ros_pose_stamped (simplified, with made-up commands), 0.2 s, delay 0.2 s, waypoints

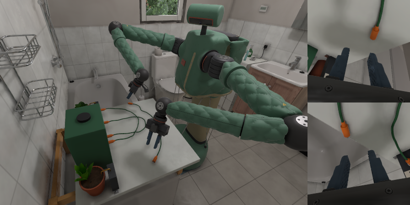R 597 -47 895, 43 -27 -86, 54 84 1, 34. L 616 430 894, 41 28 -87, -57 82 0, 34. Base. Camera 826 882 1511, -34 -74 -58, -91 40 3
right_pose: {position: {x: 0.5974, y: -0.0469, z: 0.8954}, orientation: {x: 0.274, y: 0.926, z: -0.070, w: 0.252}}
right_gripper: {position: 0.0339}
left_pose: {position: {x: 0.6158, y: 0.4304, z: 0.8936}, orientation: {x: -0.288, y: 0.922, z: 0.076, w: 0.248}}
left_gripper: {position: 0.0342}
base: {forward: 0.0000, left: 0.0000, turn_left: 0.000}

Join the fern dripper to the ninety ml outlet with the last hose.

right_pose: {position: {x: 0.5690, y: -0.0518, z: 0.8734}, orientation: {x: 0.309, y: 0.915, z: -0.081, w: 0.246}}
right_gripper: {position: 0.0344}
left_pose: {position: {x: 0.5915, y: 0.4498, z: 0.8716}, orientation: {x: -0.326, y: 0.909, z: 0.086, w: 0.244}}
base: {forward: -0.0001, left: 0.0001, turn_left: 0.000}
